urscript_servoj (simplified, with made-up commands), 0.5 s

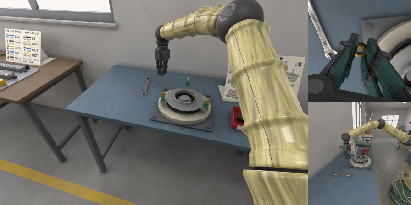R joints 121 19 25 57 -34 -70 -116, 974 -317 156, 0 -1 -100, -81 -59 0, 15. Torso joints 568. Base. Camera 133 -24 609, 75 -22 -62, -28 -96 0
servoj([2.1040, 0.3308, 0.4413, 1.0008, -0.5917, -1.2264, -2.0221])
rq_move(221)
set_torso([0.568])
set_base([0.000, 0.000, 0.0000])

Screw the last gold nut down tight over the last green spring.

servoj([2.2114, 0.5489, 0.5079, 1.1836, -0.7776, -1.2539, -2.7121])
rq_move(255)
set_base([0.000, 0.000, 0.0002])
